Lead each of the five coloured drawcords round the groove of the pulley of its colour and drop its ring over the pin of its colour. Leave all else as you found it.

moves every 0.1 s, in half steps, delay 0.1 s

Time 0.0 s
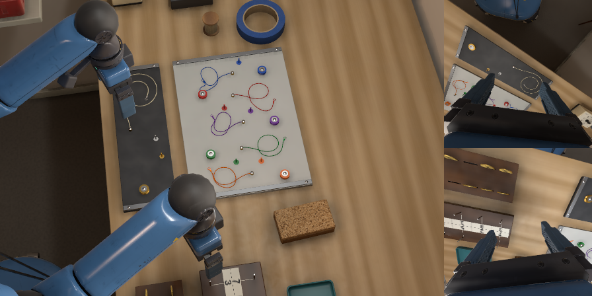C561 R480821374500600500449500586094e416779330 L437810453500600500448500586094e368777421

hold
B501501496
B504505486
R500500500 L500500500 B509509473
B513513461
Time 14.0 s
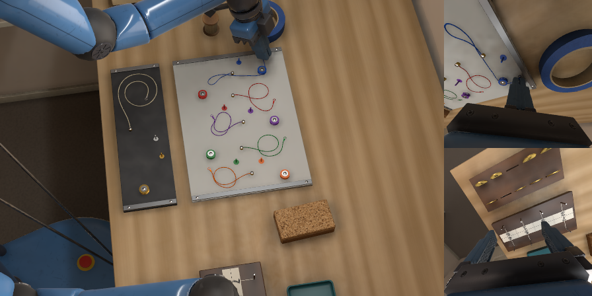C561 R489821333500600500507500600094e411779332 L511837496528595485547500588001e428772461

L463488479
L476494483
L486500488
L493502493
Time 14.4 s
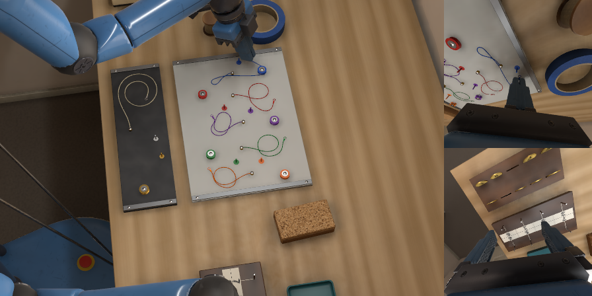C561 R489821333500600500507500600094e411779332 L503835492528595486547500588001e420776457

L495502496
hold
L500502500
L500502500
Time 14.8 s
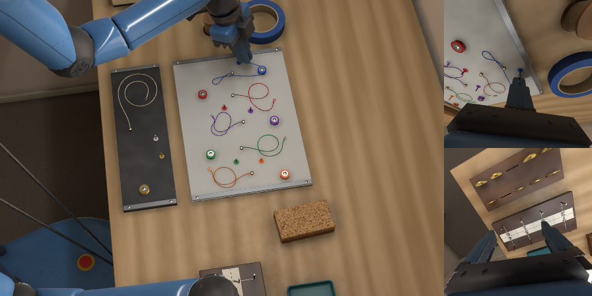C561 R489821333500600500507500600094e411779332 L502835491528595486547500588001e419777456

L500502500
hold
hold
hold
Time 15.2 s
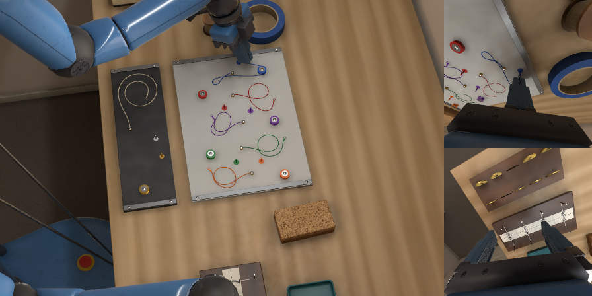C561 R489821333500600500507500600094e411779332 L502836491528595486547500588001e419777456

L498500501
L498502501
L500506500
L499506498500502500500
L498506497500518500500
L497506495500536500500
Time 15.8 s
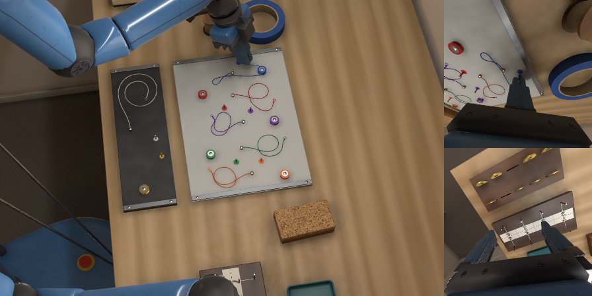C561 R489821333500600500507500600094e411779332 L502837491528595485547500588001e419777456

L497506495500544500500
L495504496500546500500
L495502496500534500500
L498500497500520500500
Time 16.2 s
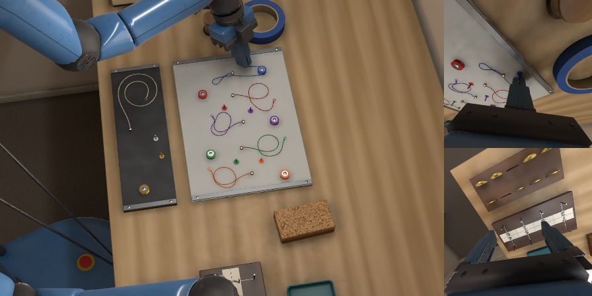C561 R489821333500600500507500600094e411779332 L501838490522595478572500570001e423775459

L499500498501510502500
hold
hold
L500498500499500498511
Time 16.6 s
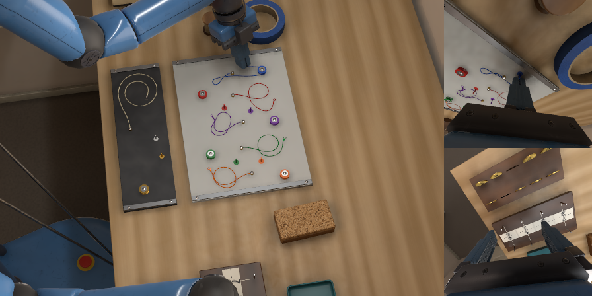C561 R489821333500600500507500600094e411779332 L501838490519595476578500562001e424774459

hold
L500500500500500500500
hold
hold
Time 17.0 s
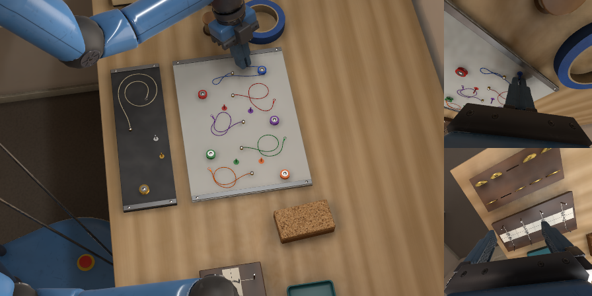C561 R489821333500600500507500600094e411779332 L501838490519595476578500562011e424775460

hold
hold
hold
L499484498
L499468496501506502500
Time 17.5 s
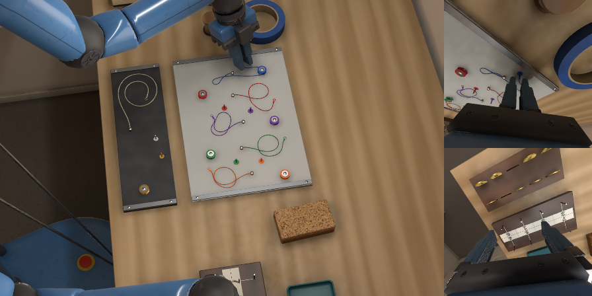C561 R489821333500600500507500600094e411779332 L501838490519595476578500562012e424774460

L511468480504522502500
L524478461505542504500
L540488438508556504500
L550496418511566505500
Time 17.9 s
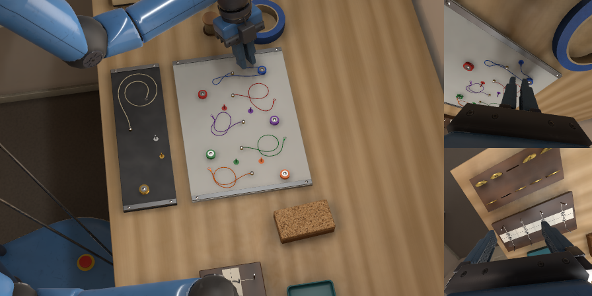C561 R489821333500600500507500600094e411779332 L503832486514596475588500548012e427774459

L551502416512570504500
L546506423511568502500
L531514447507554500500
L517522471504538499500
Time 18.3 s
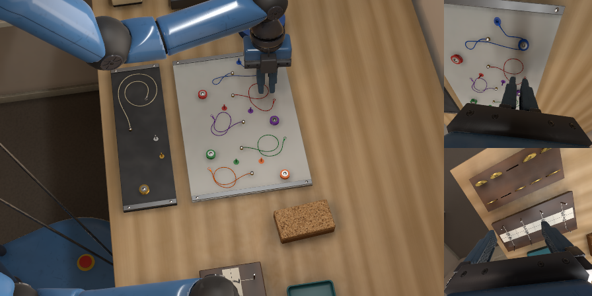C561 R489821333500600500507500600094e411779332 L514833468499598481600500499012e439769454

L506522488502518499500
L502516496
L501512502
L501506502
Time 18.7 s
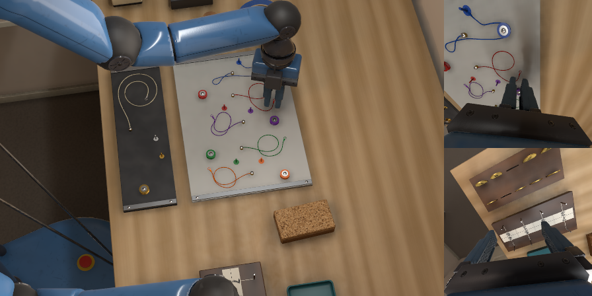C561 R489821333500600500507500600094e411779332 L516837464496598483598500481012e442767453

L500502500
hold
hold
L498504501
L498508501
